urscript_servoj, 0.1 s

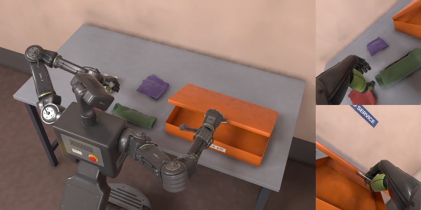R joints 51 136 -65 134 127 4 -19, 353 -454 234, 58 0 -81, 81 -1 58, 0, tips 16 43 123, 21 53 125, 5 51 124, -12 53 121, -28 57 109. L joints 126 45 -112 139 71 -69 93, 378 107 161, 0 -6 -100, -99 11 0, 36, tips 15 -22 124, 21 -73 126, 4 -72 125, -13 -73 121, -27 -75 109. Torso joints 334. Base. Camera -754 -702 1562, 61 29 -74, 41 -91 -2
servoj([0.8915, 2.3698, -1.1358, 2.3426, 2.2144, 0.0750, -0.3296]) # right
rq_move(255) # right
set_thumb([0.016, 0.043, 0.123]) # right
set_index([0.021, 0.053, 0.125]) # right
set_middle([0.005, 0.051, 0.124]) # right
set_ring([-0.012, 0.053, 0.121]) # right
set_little([-0.028, 0.057, 0.109]) # right
servoj([2.1948, 0.7850, -1.9607, 2.4177, 1.2388, -1.1980, 1.6302]) # left
rq_move(160) # left
set_thumb([0.015, -0.022, 0.124]) # left
set_index([0.021, -0.073, 0.126]) # left
set_middle([0.004, -0.072, 0.125]) # left
set_ring([-0.013, -0.073, 0.121]) # left
set_little([-0.027, -0.075, 0.109]) # left
set_torso([0.334])
set_base([0.000, 0.000, 0.0000])

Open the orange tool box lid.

servoj([0.8266, 2.3838, -1.0141, 2.3138, 2.2595, 0.0773, -0.2827]) # right
set_thumb([0.019, 0.069, 0.110]) # right
set_index([0.020, 0.040, 0.120]) # right
set_middle([0.005, 0.046, 0.122]) # right
set_ring([-0.012, 0.050, 0.120]) # right
set_little([-0.027, 0.053, 0.108]) # right
servoj([2.1950, 0.7864, -1.9607, 2.4192, 1.2383, -1.1978, 1.6303]) # left
set_thumb([0.015, -0.021, 0.125]) # left
set_index([0.021, -0.072, 0.125]) # left
set_little([-0.028, -0.075, 0.110]) # left
set_base([0.000, 0.000, 0.0003])
